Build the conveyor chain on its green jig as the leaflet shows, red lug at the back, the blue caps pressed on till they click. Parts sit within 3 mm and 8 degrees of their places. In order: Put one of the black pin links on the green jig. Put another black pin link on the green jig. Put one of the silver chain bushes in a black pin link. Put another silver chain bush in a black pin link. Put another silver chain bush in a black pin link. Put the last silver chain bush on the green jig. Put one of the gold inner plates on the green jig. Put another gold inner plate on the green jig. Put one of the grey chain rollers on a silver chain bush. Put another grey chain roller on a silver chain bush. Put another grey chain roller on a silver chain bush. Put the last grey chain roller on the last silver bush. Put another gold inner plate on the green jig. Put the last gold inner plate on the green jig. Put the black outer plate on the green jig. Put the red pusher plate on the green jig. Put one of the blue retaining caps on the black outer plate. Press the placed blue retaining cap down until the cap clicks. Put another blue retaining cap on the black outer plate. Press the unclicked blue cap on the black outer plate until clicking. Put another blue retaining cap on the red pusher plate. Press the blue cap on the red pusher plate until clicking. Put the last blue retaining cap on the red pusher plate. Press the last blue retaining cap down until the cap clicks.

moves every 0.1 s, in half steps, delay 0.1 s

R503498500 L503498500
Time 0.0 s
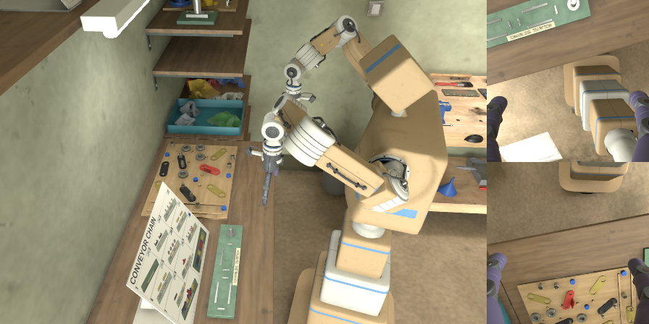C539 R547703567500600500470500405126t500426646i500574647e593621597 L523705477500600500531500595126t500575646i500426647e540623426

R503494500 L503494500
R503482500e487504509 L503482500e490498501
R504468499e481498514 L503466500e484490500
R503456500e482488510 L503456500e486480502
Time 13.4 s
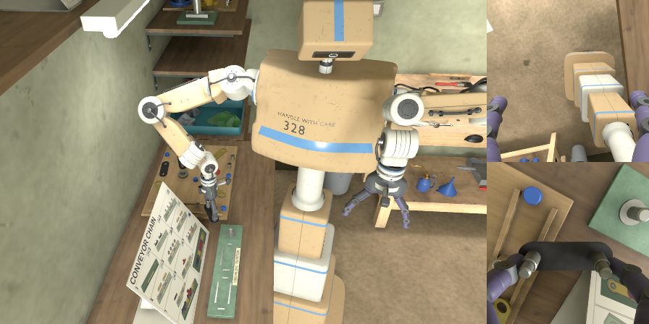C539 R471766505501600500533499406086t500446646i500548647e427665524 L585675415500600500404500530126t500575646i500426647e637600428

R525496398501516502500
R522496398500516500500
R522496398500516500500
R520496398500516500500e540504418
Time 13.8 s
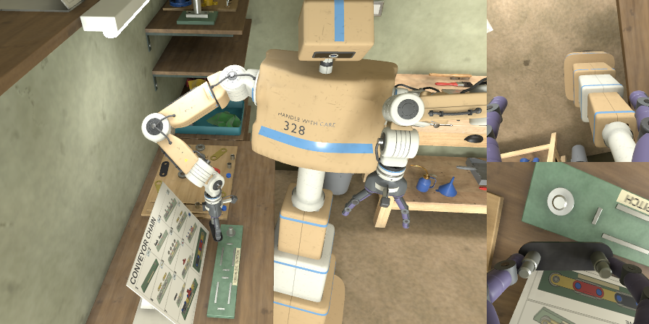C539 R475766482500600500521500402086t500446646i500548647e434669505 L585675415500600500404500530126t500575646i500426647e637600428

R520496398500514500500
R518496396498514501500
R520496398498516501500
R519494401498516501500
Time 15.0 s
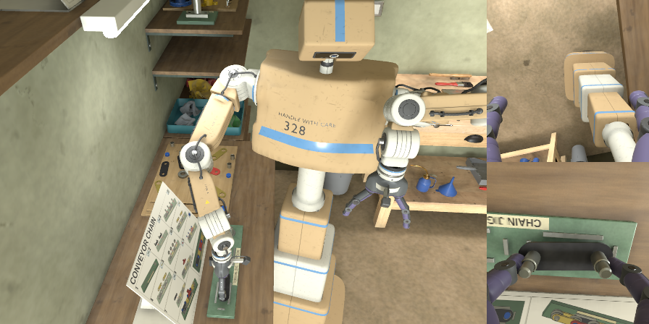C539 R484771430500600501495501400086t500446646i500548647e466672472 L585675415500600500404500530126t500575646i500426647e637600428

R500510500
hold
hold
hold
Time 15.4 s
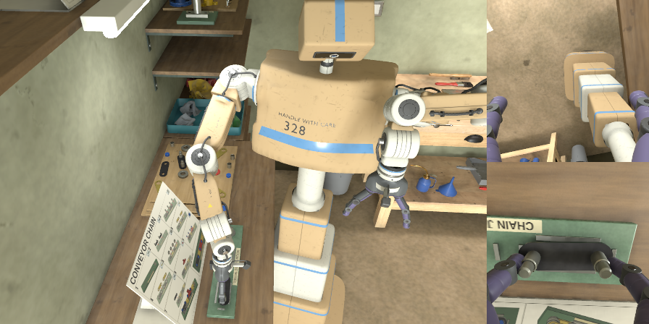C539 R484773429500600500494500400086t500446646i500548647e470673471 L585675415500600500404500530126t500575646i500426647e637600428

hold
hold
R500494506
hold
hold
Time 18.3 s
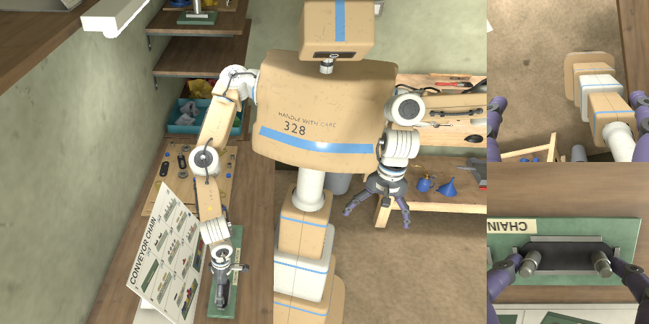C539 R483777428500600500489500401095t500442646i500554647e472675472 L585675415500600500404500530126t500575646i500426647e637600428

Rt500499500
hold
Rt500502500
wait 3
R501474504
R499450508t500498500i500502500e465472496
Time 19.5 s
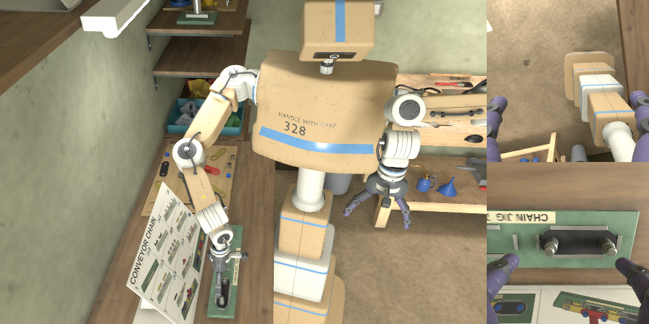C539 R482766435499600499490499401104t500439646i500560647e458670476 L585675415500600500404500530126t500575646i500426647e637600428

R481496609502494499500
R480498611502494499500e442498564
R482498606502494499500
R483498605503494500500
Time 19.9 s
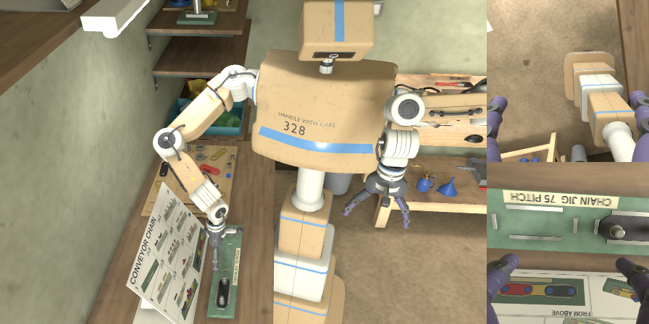C539 R478764458500600499495499400104t500439646i500560647e443670490 L585675415500600500404500530126t500575646i500426647e637600428

R483500605503494500500
R482498606502494499500
R482498606500494500500
R482498606500494500500
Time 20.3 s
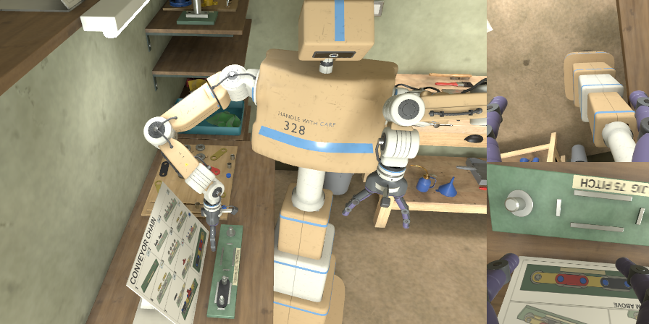C539 R473764483500600500500500400104t500439646i500560647e432669511 L585675415500600500404500530126t500575646i500426647e637600428

R482498606502494499500
R480498605502494499500
R477498605500494500500
R476498603500494500500
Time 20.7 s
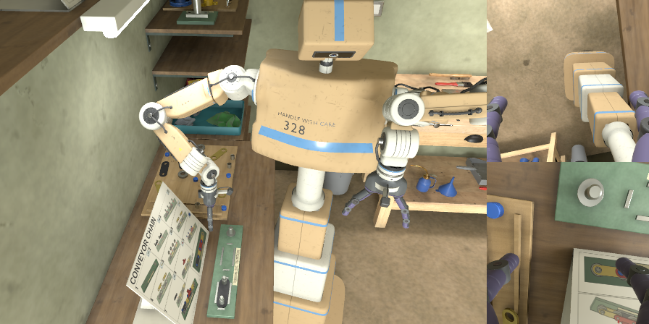C539 R468765507500600500504500400104t500439646i500560647e426663531 L585675415500600500404500530126t500575646i500426647e637600428

R473498603
R466498601499496498500
R464498601499494498500
R461498598497492500500
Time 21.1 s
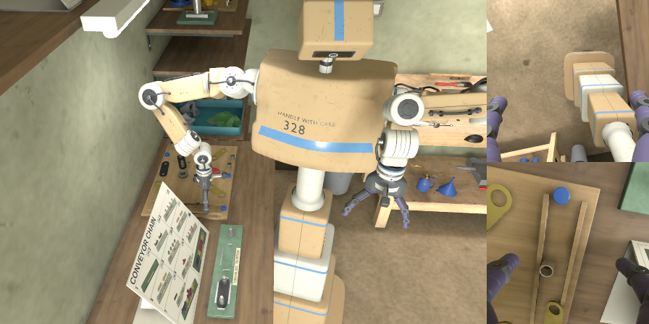C539 R462765526500600501507501400104t500439646i500560647e425654545 L585675415500600500404500530126t500575646i500426647e637600428

R457496599497492500500
R458496598499494498500
R460498597500494500500
R460498597498494501500
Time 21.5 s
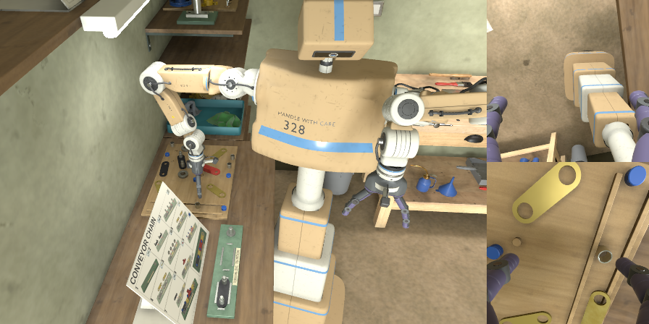C539 R452765550500600500513500401104t500439646i500560647e426643554 L585675415500600500404500530126t500575646i500426647e637600428

R460496597498494501500
R460496597500494500500
R459498599500494500500
R461498598498496501500
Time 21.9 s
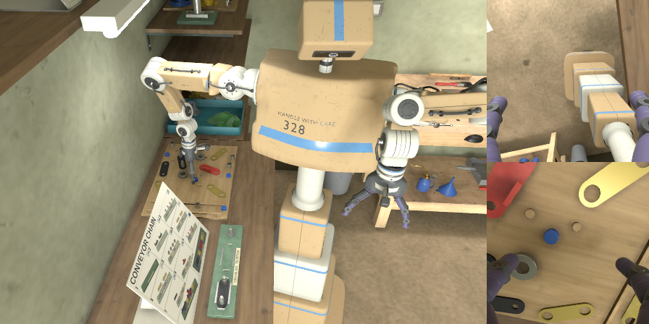C539 R442765571501600500518500402104t500439646i500560647e427644556 L585675415500600500404500530126t500575646i500426647e637600428

R459498599498496501500
R460498597501494502500e513546518
R459500599501494502500e522552531
R461502598501494502500
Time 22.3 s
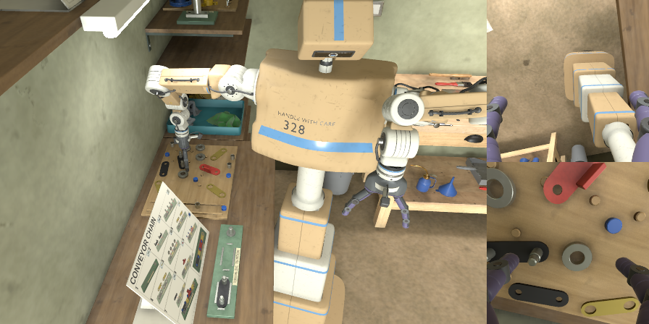C539 R432765593501600500522500402104t500439646i500560647e430654560 L585675415500600500404500530126t500575646i500426647e637600428

R471506573500496503500
R479508552500498503500
R490506528
hold
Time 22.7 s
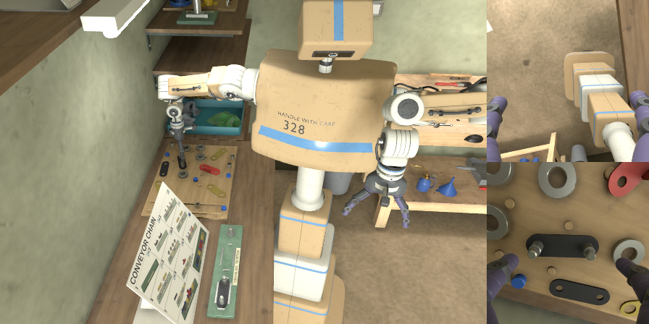C539 R427766607501600500524499403104t500439646i500560647e435662566 L585675415500600500404500530126t500575646i500426647e637600428

R501498502
hold
R501500502
R501512502
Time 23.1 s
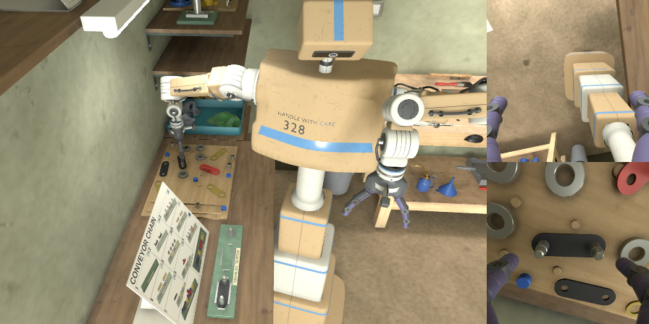C539 R426767607500600500524500403104t500439646i500560647e436663567 L585675415500600500404500530126t500575646i500426647e637600428

R503524500
R502532499
R502538499t500507500i500495500
R503530500t500512500i500489500
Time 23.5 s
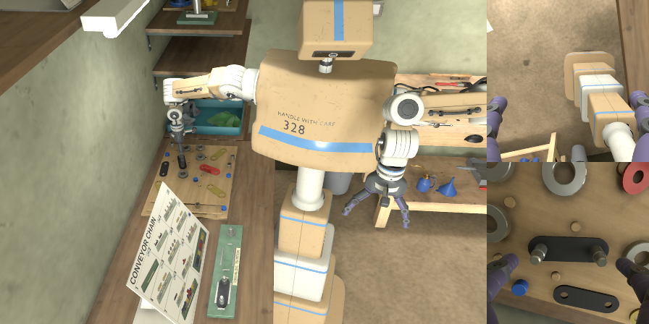C539 R426772607500600500524500403104t500439646i500560647e439666568 L585675415500600500405500530126t500575646i500426647e637600428

R504518502
R501508502t500500501i500498500
Rt500506501i500488501
Rt500516500i500473499
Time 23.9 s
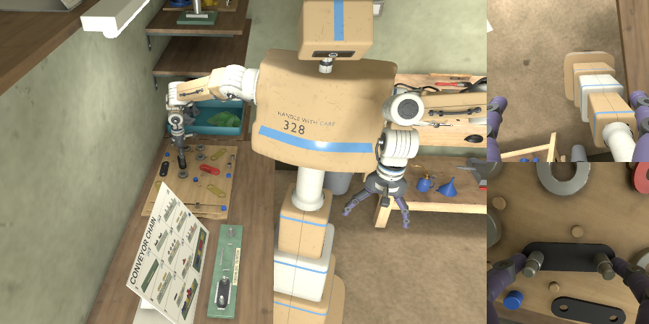C539 R426777607500600500524500403090t500447647i500554647e442671570 L585675415500600500404500530126t500575646i500426647e637600428

Rt500522498i500466497
hold
Rt500525497i500464495
hold
hold
Rt500524498
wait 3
R504498499
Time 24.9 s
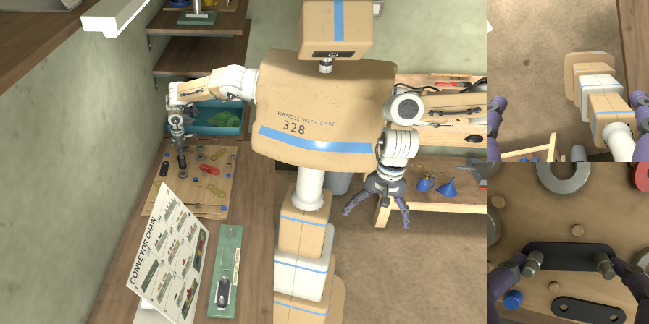C539 R426777607500600500524500403086t500450646i500551647e442671570 L585675415500600500404500530126t500575646i500426647e637600428

hold
hold
R502498499
hold
hold
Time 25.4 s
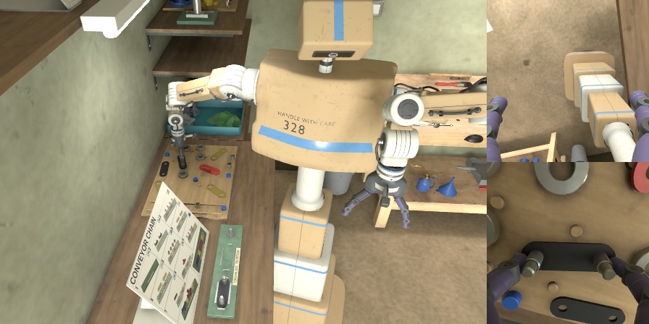C539 R426777607500600500524500403086t500449646i500551647e442670570 L585675415500600500404500530126t500575646i500426647e637600428

R503476500
R506456495
R518448469500502500500
R534448436500506500500
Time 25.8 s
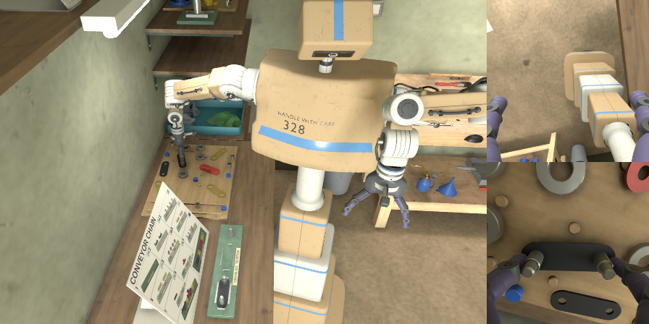C539 R426773606500600500524500403086t500450646i500551647e438666567 L585675415500600500404500530126t500575646i500426647e637600428

R546464412500508500500
R553484403499506498500
R553494403499506498500
R552496404499506498500
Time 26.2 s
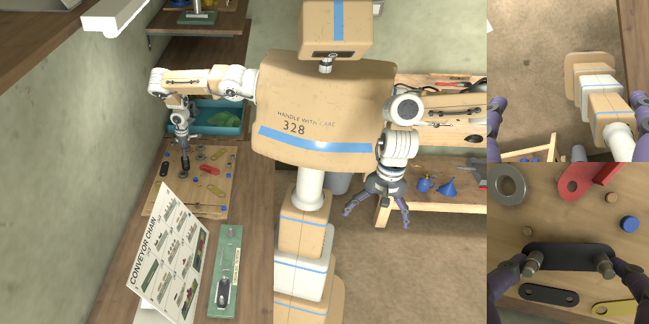C539 R436766586499600500519500402086t500450646i500551647e428649557 L585675415500600500404500530126t500575646i500426647e637600428

R552496401499506498500
R550496403500506497500
R551496400500506497500
R551496400499506498500
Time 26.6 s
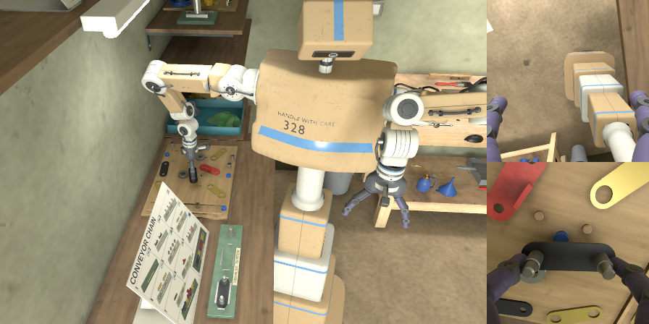C539 R446766567499600501515501401086t500450646i500551647e426645555 L585675415500600500404500530126t500575646i500426647e637600428

R550496403499506498500
R552498401499508498500
R552498404500508500500
R550498406500506500500
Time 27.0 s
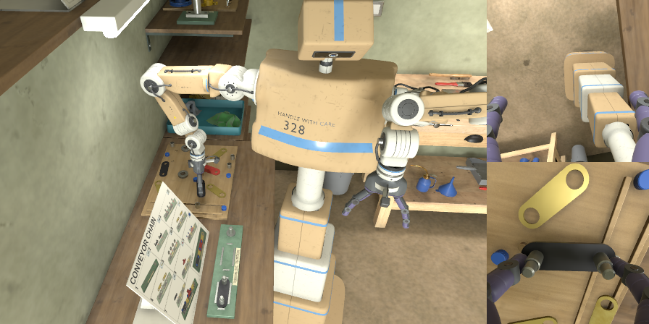C539 R457766545500600500510500401086t500450646i500551647e426648553 L585675415500600500404500530126t500575646i500426647e637600428

R550496403500506500500
R549496401500506500500
R545496400500506500500
R543498401500506500500e516572409
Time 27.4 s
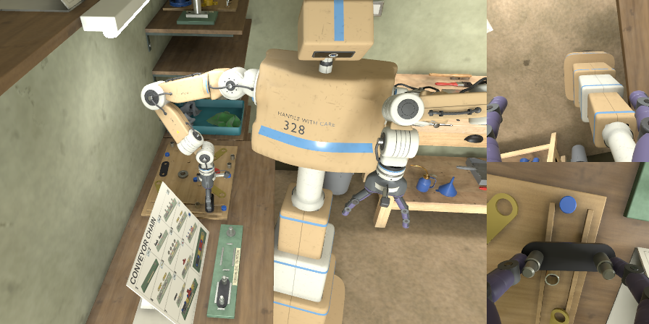C539 R467766523500600500505500400086t500449646i500551647e426660545 L585675415500600500404500530126t500575646i500426647e637600428

R541498401501506502500
R536498399501506502500
R536496399501508502500
R538498398501508502500
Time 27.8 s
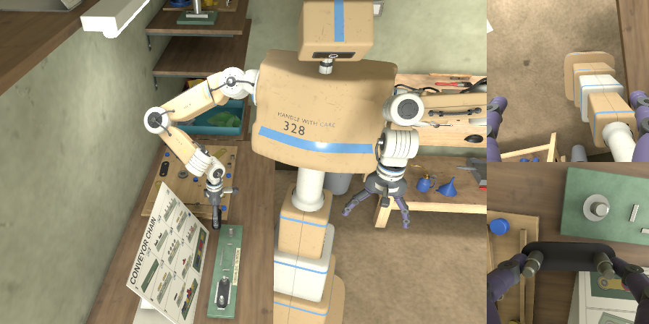C539 R476766498500600499500499400086t500450646i500551647e433676519 L585675415500600500404500530126t500575646i500426647e637600428

R536498402500506500500e541512398
R532500409500506500500e536494402
R527504421e535492419
R523510435500504500500e535500443
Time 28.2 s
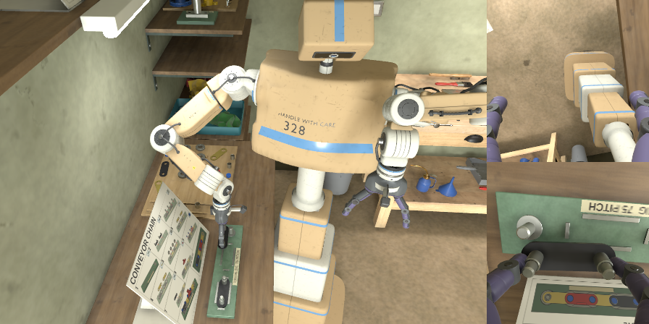C539 R483767476500600500495500400086t500450646i500551647e441677499 L585675415500600500404500530126t500575646i500426647e637600428

R517518450e531506462
R511522470500502500500
R507520486
R503514495497502500500
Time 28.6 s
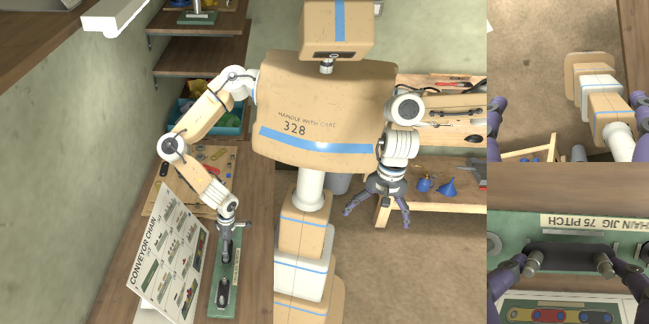C539 R486772467500600501493501400086t500450646i500551647e447679494 L585675415500600500405500530126t500575646i500426647e637600428

R502506499
hold
hold
hold
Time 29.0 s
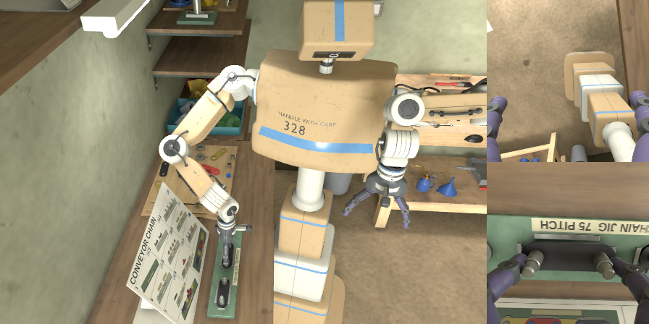C539 R486774466500600500493500400086t500450646i500551647e447680494 L585675415500600500404500530126t500575646i500426647e637600428

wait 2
R501496504
hold
R503496503
hold
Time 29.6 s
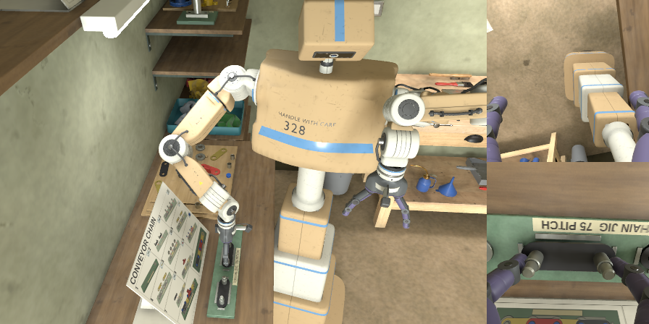C539 R486774466500600500493500400086t500450646i500551647e447680494 L585675415500600500404500530126t500575646i500426647e637600428

hold
R501502502498500510500
R501506502497502518500
R501506502496502514500
R501506502
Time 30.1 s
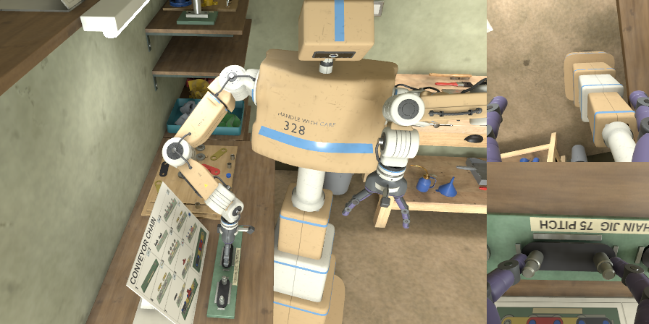C539 R487775466493600498492498400086t500450646i500551647e450681493 L585675415500600500404500530126t500575646i500426647e637600428

R505502506
R508498509
R505498506502500493500
R500500503504500489500
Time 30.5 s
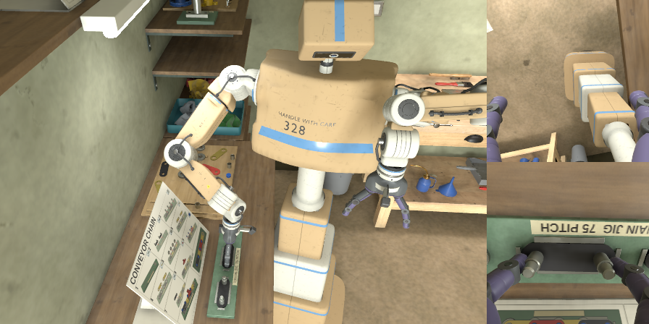C539 R487776467493600498492498400086t500450646i500552647e450682493 L585675415500600500404500530126t500575646i500426647e637600428

R497500500502500487500
R497500500502500490500
R497498500
R500496500499500498500
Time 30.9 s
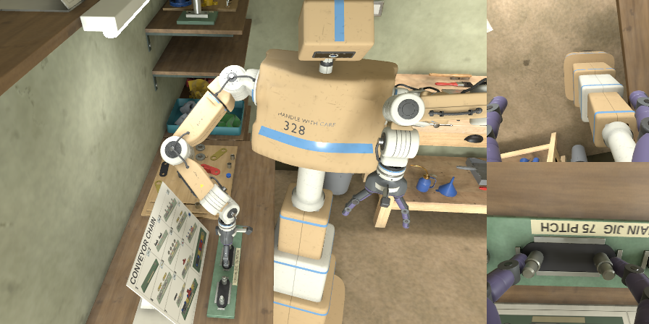C539 R486777467500600500492500400086t500449646i500551647e448681495 L585675415500600500404500530126t500575646i500426647e637600428

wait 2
Rt500518499i500473498
Rt500506500i500491500
Rt500499500i500501500
Rt500497500i500503500
Rt500495500i500505500
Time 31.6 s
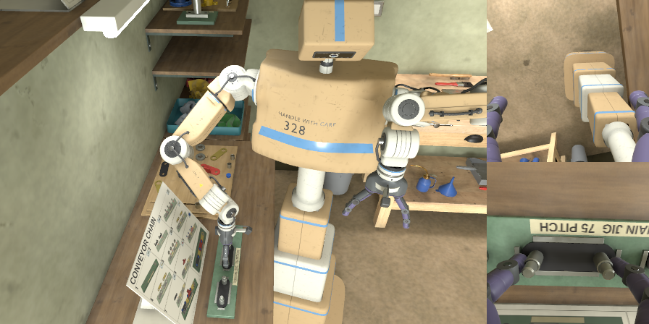C539 R486777466500600500492500400088t500448646i500553647e448681495 L585675415500600500404500530126t500575646i500426647e637600428

Rt500493500i500506500
Ri500504500
Rt500498500i500501500
hold
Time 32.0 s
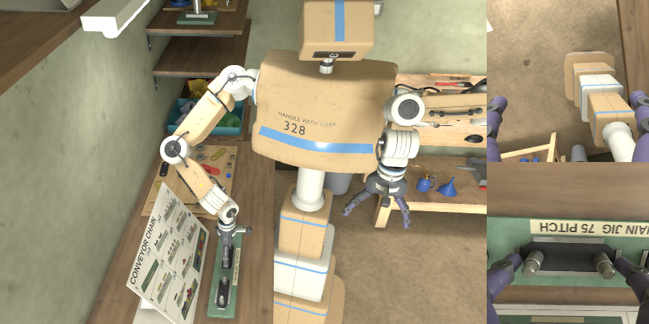C539 R486776466500600499492499400101t500441646i500558647e448681495 L585675415500600500404500530126t500575646i500426647e637600428

hold
hold
R500474503
R500452506500498500500
R493448517500488500500
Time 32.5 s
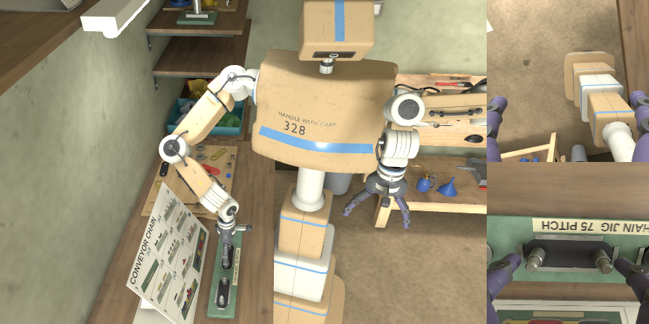C539 R486772467500600499492499400100t500441646i500558647e446679495 L585675415500600500404500530126t500575646i500426647e637600428

R485452529501478502500t500507500i500496500
R479466543501470502500t500513500i500490500
R475484551502466499500i500490500
R474494555502464499500i500489500
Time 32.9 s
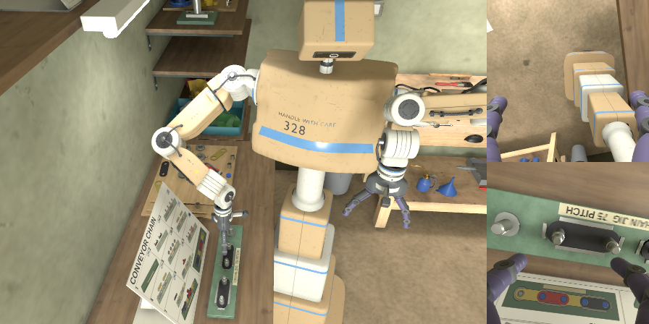C539 R483765473500600499510499400085t500451647i500552647e441675498 L585675415500600500404500530126t500575646i500426647e637600428

R472496556501462502500t500503500i500489500
R472498553501462502500t500503500i500489500
R474498555500464500500t500505500i500489500
R474498555500464500500t500507500i500488500e473476545
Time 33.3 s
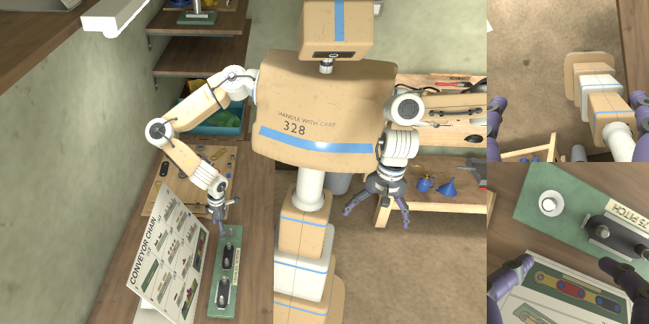C539 R475765487500600500541500409065t500457646i500538647e433672511 L585675415500600500404500530126t500575646i500426647e637600428

R474498555500464500500t500510500i500488500
R472496553500464500500t500511500i500488500
R474496555502464499500t500512499i500494499
R474498555502462499500t500503499i500495499
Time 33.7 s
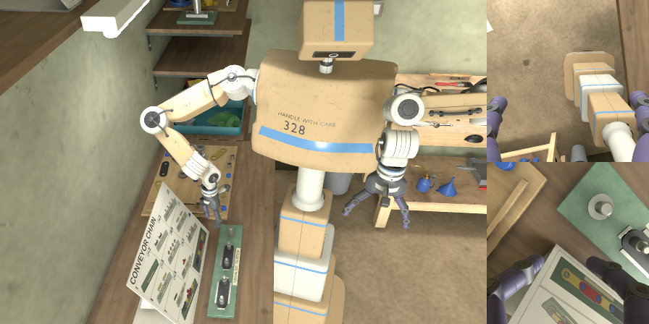C539 R470764497500600500561500421042t500468646i500526647e429668519 L585675415500600500404500530126t500575646i500426647e637600428

R474498555500462500500t500509498i500485496
R475498554500464500500t500504500i500499500
R474498555500464500500
R475496554500464500500t500501501
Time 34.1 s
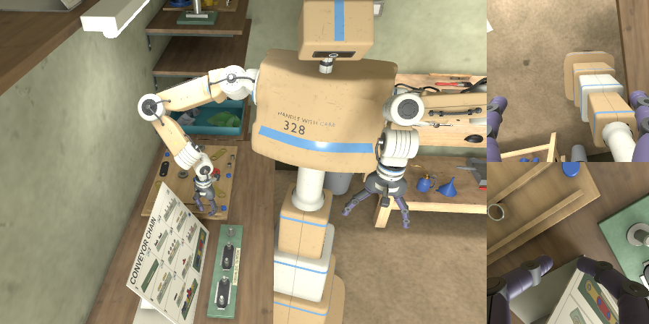C539 R464765508500600500581500441026t500476645i500518645e426662531 L585675415500600500404500530126t500575646i500426647e637600428

R474496555500462500500
R475498554499462498500
R474500555497462500500
R474502552498464501500
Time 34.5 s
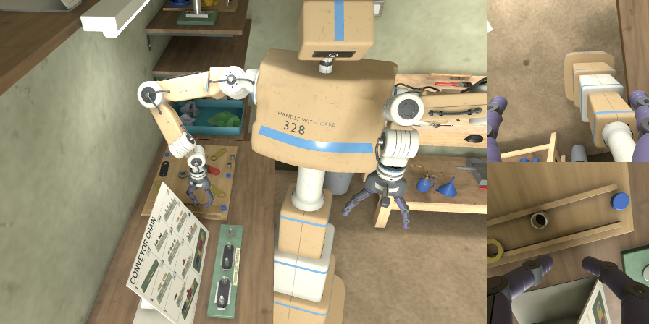C539 R457765522500600500595500469030t500477646i500523646e425653544 L585675415500600500404500530126t500575646i500426647e637600428

R475504551500466500500
R482508540500472500500
R488510526500478500500
R496506514500488500500
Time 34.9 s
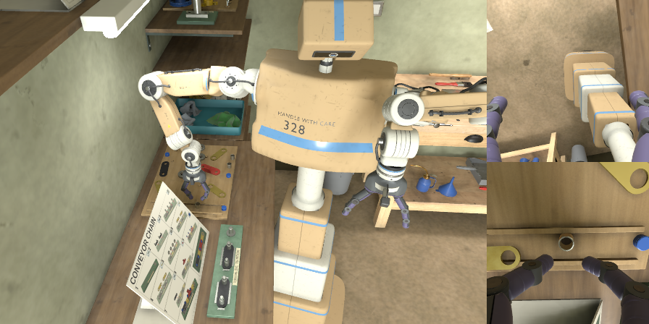C539 R452767530500600500599500489030t500477646i500523646e425650548 L585675415500600500404500530126t500575646i500426647e637600428

hold
hold
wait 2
R504512502
R505526503
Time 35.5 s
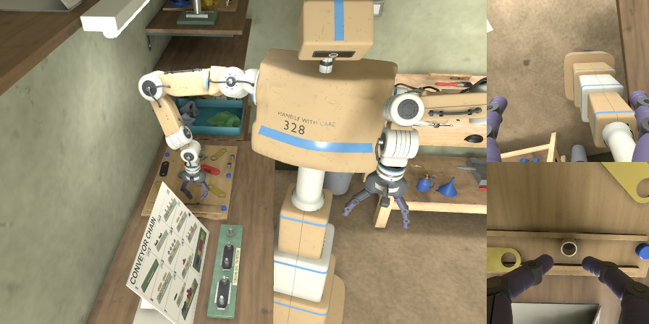C539 R452768531500600500600500492030t500477646i500523646e425651548 L585675415500600500404500530126t500575646i500426647e637600428

R503534503
R503536503t500505500i500495500
R504530502
R503518500t500505500
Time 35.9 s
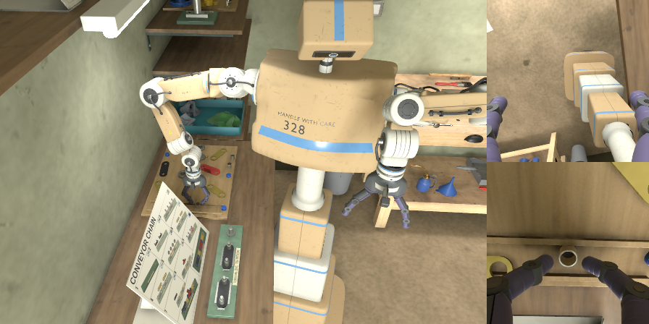C539 R452776531500600500600500492026t500479646i500521647e426657545 L585675415500600500404500530126t500575646i500426647e637600428

R501508502t500504500i500495500
Rt500503499i500495499
Rt500507497i500490496
Rt500511496i500484494
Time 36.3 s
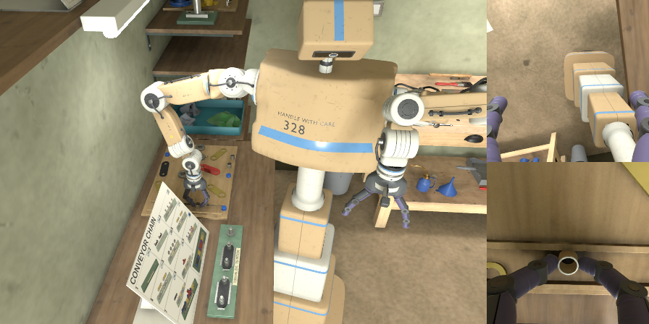C539 R452778531500600500600500492019t500482646i500518647e426658544 L585675415500600500404500530126t500575646i500426647e637600428

Rt500510496i500485494
Rt500510496i500485494
Rt500510496
hold
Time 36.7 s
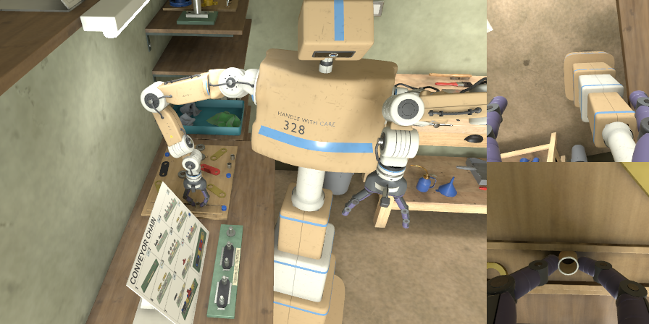C539 R452778531500600500600500492017t500483645i500517646e426658544 L585675415500600500404500530126t500575646i500426647e637600428

hold
R504478502
R506456498
R522438483
R541434464
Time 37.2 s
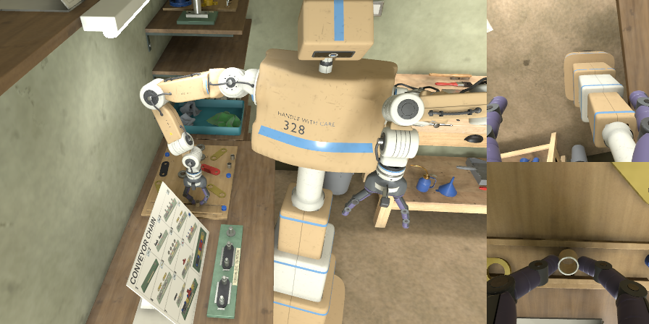C539 R453773531500600500600500492017t500484645i500517646e425655546 L585675415500600500404500530126t500575646i500426647e637600428

R559456446
R568480429
R562494413e506564410
R549496407e513558393
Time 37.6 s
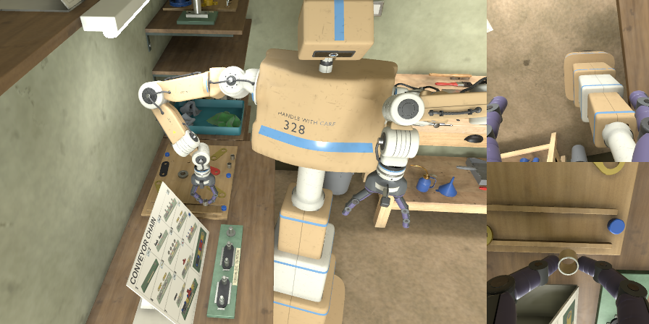C539 R466764517500600500600500492017t500484645i500517646e425661536 L585675415500600500404500530126t500575646i500426647e637600428

R538496400e520548389
R531498399e525536395
R527498397e532526400
R524498397e535518406
